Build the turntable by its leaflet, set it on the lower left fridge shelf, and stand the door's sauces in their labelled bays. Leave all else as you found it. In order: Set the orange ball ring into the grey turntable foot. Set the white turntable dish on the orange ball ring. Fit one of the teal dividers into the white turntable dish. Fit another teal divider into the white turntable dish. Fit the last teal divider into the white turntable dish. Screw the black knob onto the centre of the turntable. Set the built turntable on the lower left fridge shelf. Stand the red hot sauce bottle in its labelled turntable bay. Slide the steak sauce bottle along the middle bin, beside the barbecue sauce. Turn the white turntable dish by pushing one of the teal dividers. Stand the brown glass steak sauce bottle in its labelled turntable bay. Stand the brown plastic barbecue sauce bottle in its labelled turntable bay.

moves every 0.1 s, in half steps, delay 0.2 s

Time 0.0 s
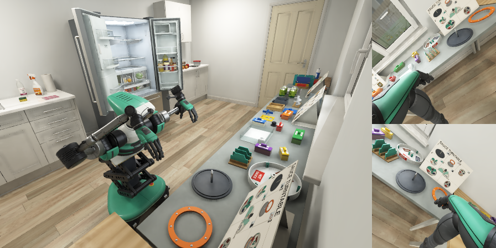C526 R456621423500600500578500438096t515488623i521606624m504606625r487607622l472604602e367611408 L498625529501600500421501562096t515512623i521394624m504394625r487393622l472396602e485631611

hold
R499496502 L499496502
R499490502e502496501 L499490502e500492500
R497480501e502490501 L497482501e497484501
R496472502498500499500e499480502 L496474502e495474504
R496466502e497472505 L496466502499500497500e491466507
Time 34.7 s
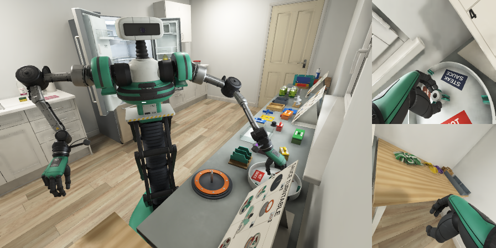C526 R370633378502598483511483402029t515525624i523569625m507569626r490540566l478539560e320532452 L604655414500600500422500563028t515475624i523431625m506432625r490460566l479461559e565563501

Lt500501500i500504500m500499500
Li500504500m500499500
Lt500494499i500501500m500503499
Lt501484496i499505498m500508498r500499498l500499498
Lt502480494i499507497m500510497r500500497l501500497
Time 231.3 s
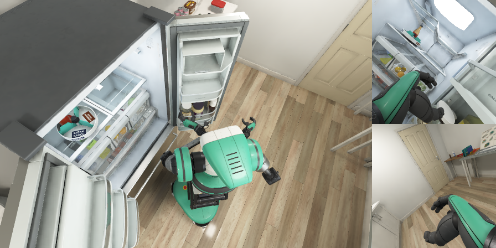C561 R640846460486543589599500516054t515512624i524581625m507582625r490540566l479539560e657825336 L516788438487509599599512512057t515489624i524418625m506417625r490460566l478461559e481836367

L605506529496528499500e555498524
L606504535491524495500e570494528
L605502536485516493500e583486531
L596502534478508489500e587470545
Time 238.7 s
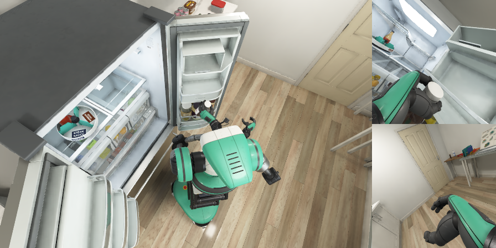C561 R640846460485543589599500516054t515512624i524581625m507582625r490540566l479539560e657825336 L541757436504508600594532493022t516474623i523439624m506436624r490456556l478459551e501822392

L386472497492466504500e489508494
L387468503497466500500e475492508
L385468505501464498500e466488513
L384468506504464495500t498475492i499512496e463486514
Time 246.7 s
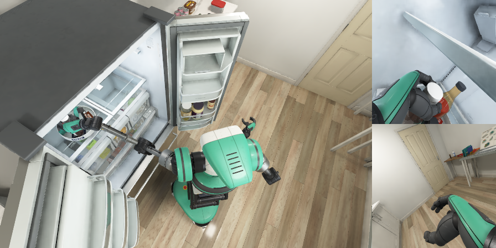C561 R640846460486543589599500516054t515512624i524581625m507582625r490540566l479539560e657825336 L337744396433534566570500571028t514478624i524437624m506432624r490455556l478459551e441794374

Lt501512500r500505505l501501503
Lt501503500i500494500m501495500r500503504
L500500500t500498500r500501503l500500502
L501500498r500500502
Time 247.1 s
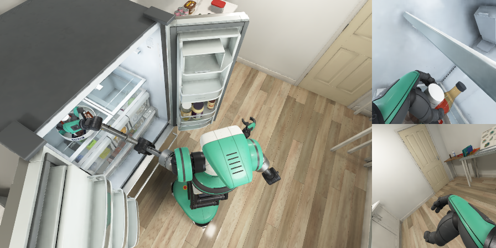C561 R640846460486543589599500516054t515512624i524581625m507582625r490540566l479539560e657825336 L337743395433534566570500571058t515492624i524420626m506419625r490459561l478460555e441794374

L512494489r500500503
L523488478l500500502
L531486474
L534486474t500499500r500499501
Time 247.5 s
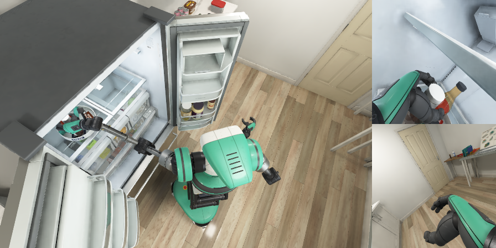C561 R640846460486543589599500516054t515512624i524581625m507582625r490540566l479539560e657825336 L338743395433534566570500571058t515490624i524418625m507417625r490461565l478460557e441794374

L543492476
L555498480500500503500l501501501
L575508494
L593518509502500504500e538554513
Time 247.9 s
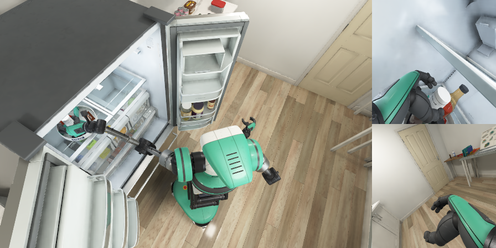C561 R640846460486543589599500516054t515512624i524581625m507582625r490540566l479539560e657825336 L345741389433534566570500571057t515490624i524418625m507417625r490460566l478460559e442796375

L605526529501500506500e550564515
L611532547501502506500e561566516
L611536557501504506500e568566514
L609536563502504507500e570562506
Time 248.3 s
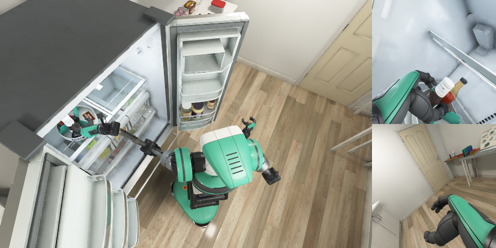C561 R640846460486543589599500516054t515512624i524581625m507582625r490540566l479539560e657825336 L364744389431531566570502572057t515489624i524418625m507417625r490460566l479461560e450808378

L606538566e571560501
L606538566502504504500e571554496
L608538567502504507500e570552487
L608536567502504507500e545548467
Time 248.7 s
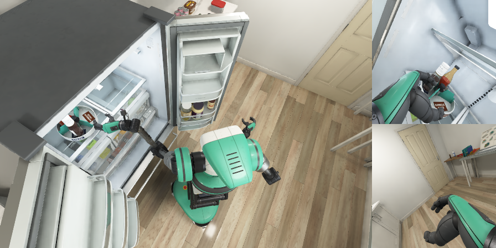C561 R640846460486543589599500516054t515512624i524581625m507582625r490540566l479539560e657825336 L388751401431527568571504570057t515489624i524418625m507417625r490460566l479461560e465821379

L608538567502506504500e532540461
L608538564502506504500e519532461
L607540562502506504500e515526466
L610540558502508504500e524522473
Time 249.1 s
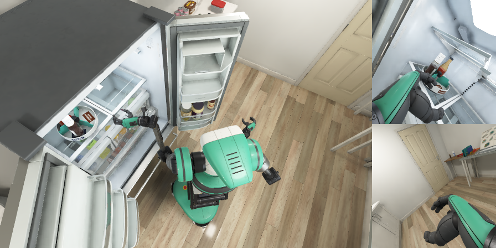C561 R640846460486543589599500516054t515512624i524581625m507582625r490540566l479539560e657825336 L411759415432522570572506569057t515489624i524418625m507417625r490460566l479461560e476831373

L612540555502510504500e526520477
L615540549503512505500e518516478
L617542543502516507500e509516476
L617544536502518504500e516516477
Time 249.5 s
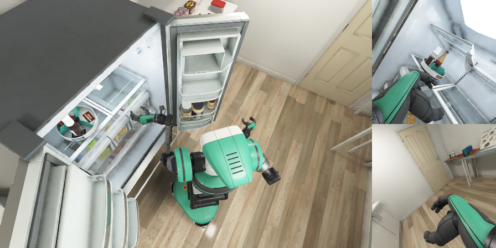C561 R640846460486543589599500516054t515512624i524581625m507582625r490540566l479539560e657825336 L434767426434519573575507566057t515489624i524418625m507417625r490460566l479461560e480836367

L617544531502520504500e526516477
L618542526502522504500e530516476
L620542520502526504500e528516472
L621542516502528504500e526514472
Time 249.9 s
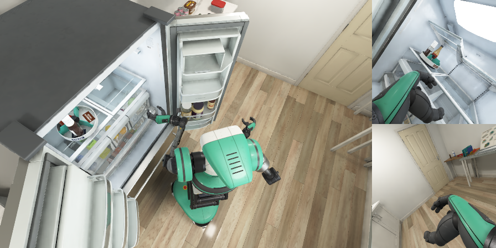C561 R640846460486543589599500516054t515512624i524581625m507582625r490540566l479539560e657825336 L459775434443514581582508557057t515489624i524418625m507417625r490460566l479461560e484839363

L622538512503532503500e523512472
L623534507503536503500e520512475
L624528506502538501500e520508478
L624524506502538501500e523506488
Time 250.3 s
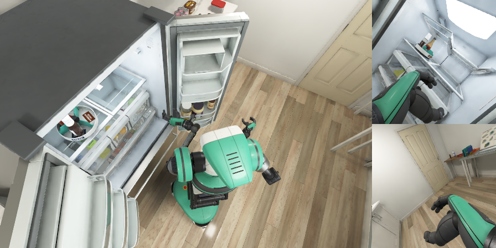C561 R640846460486543589599500516054t515512624i524581625m507582625r490540566l479539560e657825336 L485783437459511590591510540057t515489624i524418625m507417625r490460566l479461560e490842357

L625518511500538500500e527502496
L625516517497538500500e532502505
L622512527497536500500e540498517
L621510539497534497500e547494525
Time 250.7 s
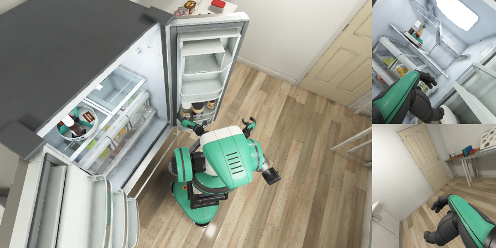C561 R640846460486543589599500516054t515512624i524581625m507582625r490540566l479539560e657825336 L512788438484510598598510515057t515489624i524418625m507417625r490460566l479461560e495844354

L617506549491530495500e545482552
L613502558488526493500e533464586
L602504562484518492500e526452601
L586506562481512492500e528446595
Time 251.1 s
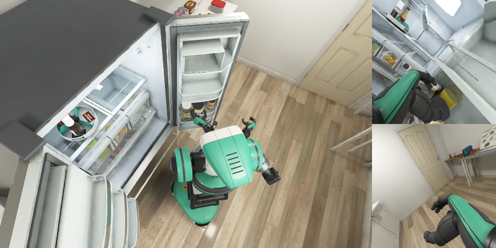C561 R640846460486543589599500516054t515512624i524581625m507582625r490540566l479539560e657825336 L538790445507513599599509492057t515489624i524418625m507417625r490460566l479461560e505842361

L563504549485506493500e523452570
L543504533488504496500e515464548
L523502516e503476531
L509500508496502499500e496486520
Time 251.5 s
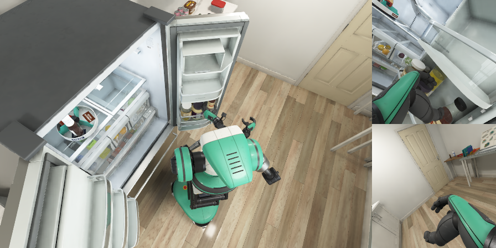C561 R640846460486543589599500516054t515512624i524581625m507582625r490540566l479539560e657825336 L557791457517523596598502482057t515489624i524418625m507417625r490460566l479461560e510832380

Le495492509
hold
hold
hold
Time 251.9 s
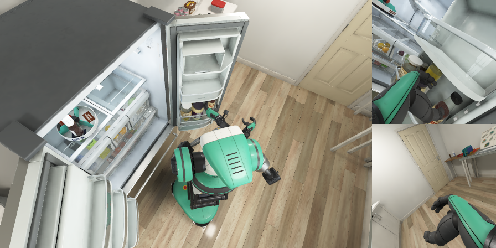C561 R640846460486543589599500516054t515512624i524581625m507582625r490540566l479539560e657825336 L561791459518526595598500481057t515489624i524418625m507417625r490460566l479461560e511828384

L501506527503502500500t500497500i500502500m500502500e484486520
L502512558503504500500t500496500m500501500e471470538
L503514575503504500500t501487499i499506499m500506499r500500498l500500499e473458545
L508514576t500499500i500501500m500501500r500500499l500500501e483452546
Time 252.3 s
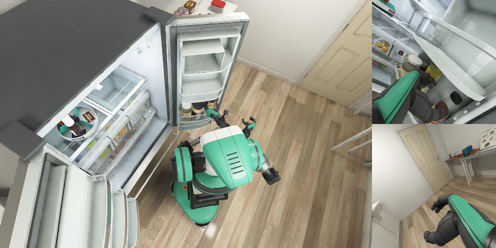C561 R640846460485543589599500516054t515512624i524581625m507582625r490540566l479539560e657825336 L561792461519525595598500480056t515489624i524418625m507418625r490460566l479461560e509827386

L511512576498500499500t500490500i499506500m500505500r500500498l500500499e495448545
L513510573497498500500t499504501i500500501m500500501r500500501l500500501e506446541
L514510563497496500500e512448533
L511508553498498499500i500498500e513456526
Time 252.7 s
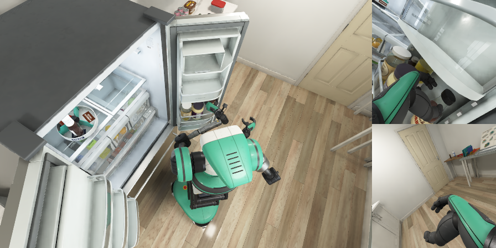C561 R640846460486543589599500516054t515512624i524581625m507582625r490540566l479539560e657825336 L563795477520525595598500479045t515481624i524422625m507421625r490460565l479461559e506817395

L507508542e512468517
L504506529498500499500e508478512
L503504513
hold
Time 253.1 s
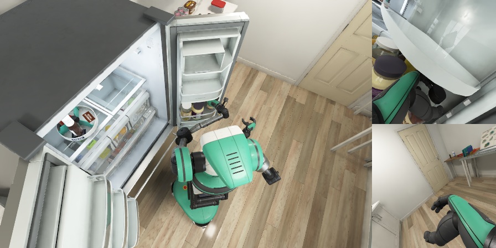C561 R640846460486543589599500516054t515512624i524581625m507582625r490540566l479539560e657825336 L565797489518525595598500481048t514485625i523422626m507421625r490460566l479461560e509808401

hold
hold
hold
hold
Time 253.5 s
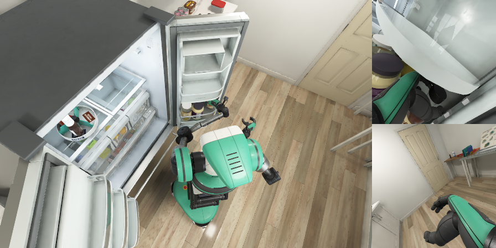C561 R640846460486543589599500516054t515512624i524581625m507582625r490540566l479539560e657825336 L566798491518526595598500481048t514485625i523422626m507421625r490460566l479461560e509806402

L500500503
hold
hold
hold
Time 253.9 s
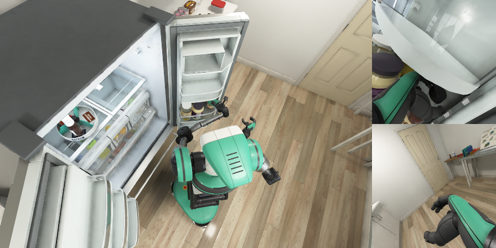C561 R640846460486543589599500516054t515512624i524581625m507582625r490540566l479539560e657825336 L566798491518526595598500481048t514485625i523422626m507421625r490460566l479461560e509806402

Lt501494500i500505500m500505500
hold
Lt500494500i500505500m500505500
Lt500495500i500505500m500505500
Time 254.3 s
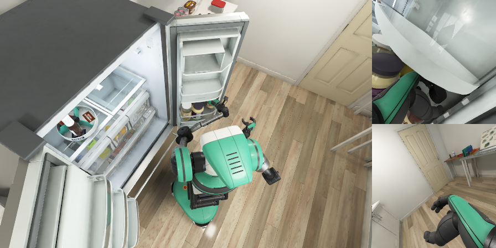C561 R640846460486543589599500516054t515512624i524581625m507582625r490540566l479539560e657825336 L566798491518526595598500481043t515482625i523425626m507424626r490460566l479461560e509806402

Lt500496500i500505500m500505500
Lt500495500i500505500m500506500
Lt500501500i500506500m500506500
Li500506500m500506500
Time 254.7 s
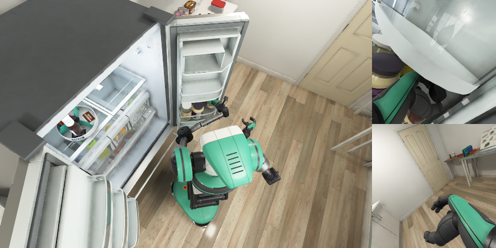C561 R640846460486543589599500516054t515512624i524581625m507582625r490540566l479539560e657825336 L566798491518526595598500481031t515477625i523431626m507431626r490460566l479461560e509806402

Li500506500m500506500
Li500506500m500506500
Li500506500m500506500
Li500506500m500506500
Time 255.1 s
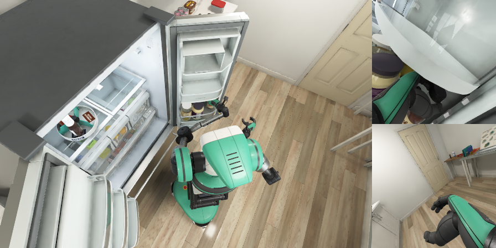C561 R640846460486543589599500516054t515512624i524581625m507582625r490540566l479539560e657825336 L566798491518526595598500481025t515478625i523438626m507438626r490460566l479461560e509806402

Li500506500m500506500
Li500506500m500506500
Lt501490498i500503498m500503498l500500499
Lt502478495i498508496m499505496r500500497l500500497
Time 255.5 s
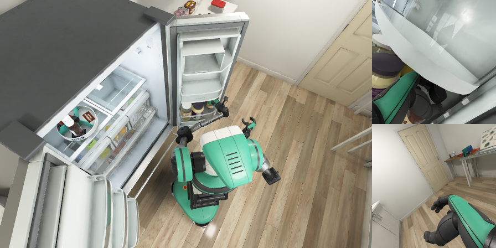C561 R640846460486543589599500516054t515512624i524581625m507582625r490540566l479539560e657825336 L566798491518526595598500481019t515479625i524445626m507445626r490460566l479461560e509806402

Lt503468490i497512494m499509494l501500497
Lt503470490i497513495m499513493r500500497l501499497
L498490499i497513494m498514492r500500497l501499497e496492505
L498476496502500501500i497514494m497512493e490478512
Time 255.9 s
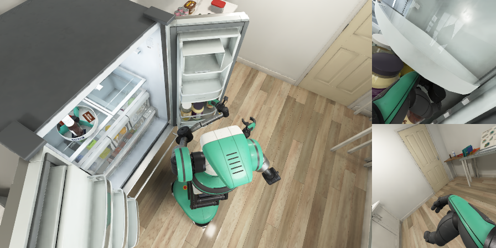C561 R640846460486543589599500516054t515512624i524581625m507582625r490540566l479539560e657825336 L566798491518526595598500481011t515472623i523447625m507447625r490460563l479461557e509806402

L498468490506500502500r500500497l500500498e485470516
L495472481511498506500i497512495m497512493l500500498e480472515
L495478468517498511500t506473491r500499497l500500498e477478512
L497484453523496513500e477488507
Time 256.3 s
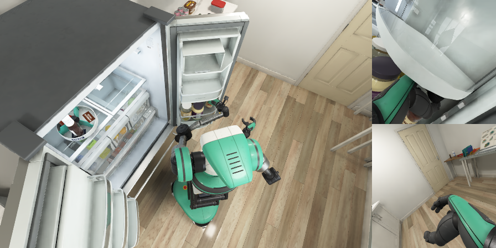C561 R640846460486543589599500516054t515512624i524581625m507582625r490540566l479539560e657825336 L565794490518523596598501481010t513472623i523448624m505448625r490459559l479460554e507803404

L500488443530496514500t505474491i499513494l500499498e482500500
L501496436537496515500r499499498e488522490
L503498430538498513500e491540482
L508494421537500512500e495546478
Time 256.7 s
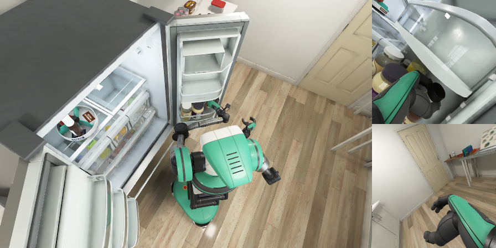C561 R640846460486543589599500516054t515512624i524581625m507582625r490540566l479539560e657825336 L565791480514506599598514485008t514471623i523448624m508449624r490458557l479459552e503800405

L510484421531500507500e499546476
L511472426522502505500e502540476
L509462438513502503500e503536477
L507454447509502502500e505532478
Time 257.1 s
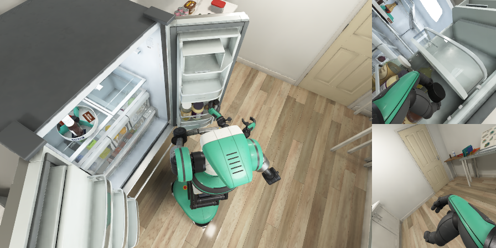C561 R640846460486543589599500516054t515512624i524581625m507582625r490540566l479539560e657825336 L566787461515483597597523489008t515471623i524448624m508449624r490457556l478459551e501811400

L505448455e507522485
L503446461503504500500
L498442458498504499500
L493436448494504498500
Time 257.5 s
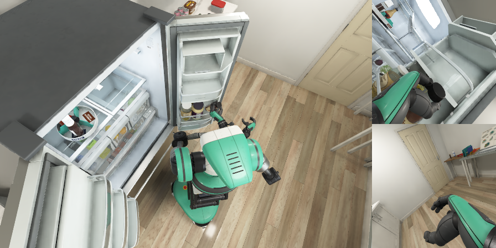C561 R640846460486543589599500516054t515512624i524581625m507582625r490540566l479539560e657825336 L567778452516480597596524489008t515471623i524448624m508450624r490457555l478459551e502815397

L479432444490502500500
L458434447485500503500e500504497
L430442459481492505500e498522483
L406452473478482508500e498530477
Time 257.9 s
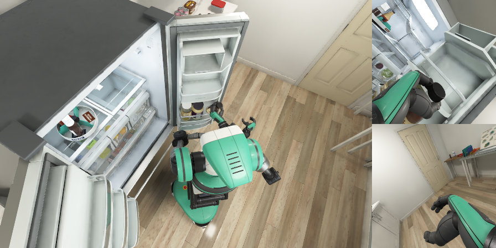C561 R640846460485543589599500516054t515512624i524581625m507582625r490540566l479539560e657825336 L564765441519486597596523485008t515471623i524448624m508450624r490457555l478459551e502814398

L393464483478478511500e488528477
L386476487483476512500e485538467
L385482489486474511500e493546458
L384482491487472510500e498540462
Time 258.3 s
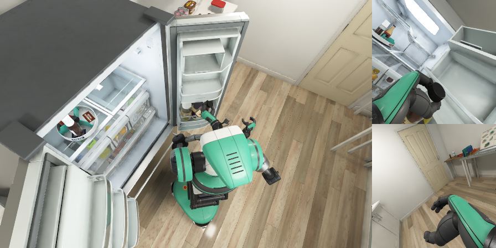C561 R640846460485543589599500516054t515512624i524581625m507582625r490540566l479539560e657825336 L543757436507503600596526492008t515471623i524448624m508450624r490457556l478459551e501819394

L385478492489468507500t505474491i497512496l500499500e501526473
L386474497493466505500e499514486
L387472503497464500500e493504496
L386472507500464497500i496516493
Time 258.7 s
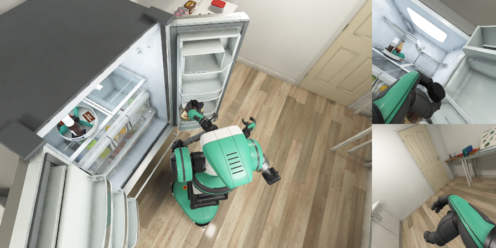C561 R640846460485543589599500516054t515512624i524581625m507582625r490540566l479539560e657825336 L517753435486513598595531509008t516471623i524446625m508450624r490457556l478458551e500827386

L384472509502468494500
L384474506505470491500
L382476499506472489500e464486512
L383476492506476489500i496513494e447482514
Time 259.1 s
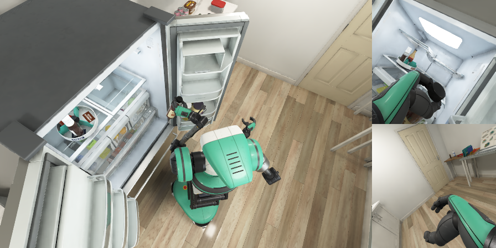C561 R640846460485543589599500516054t515512624i524581625m507582625r490540566l479539560e657825336 L492748436464514592591528531008t516471623i524447625m508450624r490457556l478458551e497827386

L383476485505480491500e446482510
L384478481503484490500e455486505
L382476476504486493500e462486500
L382478474505486494500e463488498
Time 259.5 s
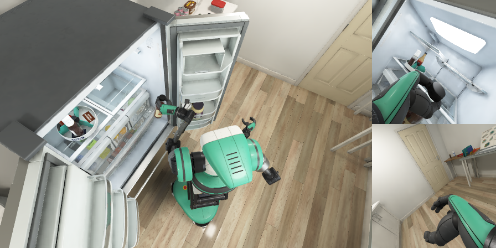C561 R640846460485543589599500516054t515512624i524581625m507582625r490540566l479539560e657825336 L466744434451515586587519546007t516470623i522447624m508450624r490457556l478458551e488824389

L386478472504488495500e463488498
L391480473504488495500e462486500
L408480477503490497500e467486499
L430486484501492498500t502475491i499513495e474488500
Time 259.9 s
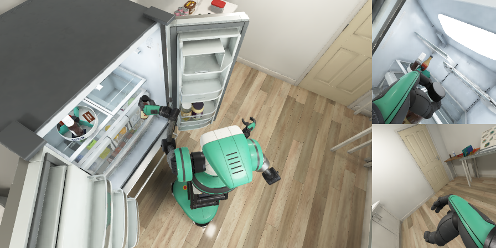C561 R640846460485543589599500516054t515512624i524581625m507582625r490540566l479539560e657825336 L441740429444516581583513554007t516470623i521448624m508450624r489457556l478458551e480821388

L456488490e483492499
L480494496e490496500
hold
L500498500i498512495m497511493
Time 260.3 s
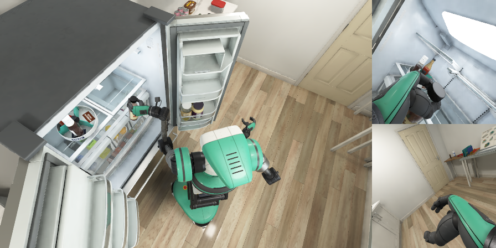C561 R640846460486543589599500516054t515512624i524581625m507582625r490540566l479539560e657825336 L427738425441516579581512558007t515471623i523447624m508450624r489457556l478458551e475819388

hold
Lm499510494
Lt505474491i496511496m502507496
hold
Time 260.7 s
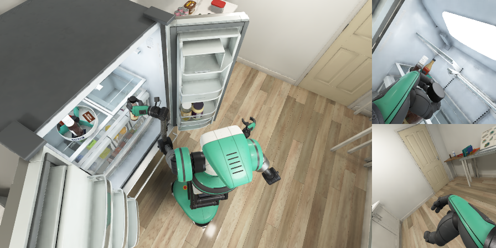C561 R640846460486543589599500516054t515512624i524581625m507582625r490540566l479539560e657825336 L427738426441516579581512558008t514471623i525447624m503449624r489457555l478458551e474819388

Lt505475492i496512495m498510494
Li497515493
Li498516493m500509495
hold
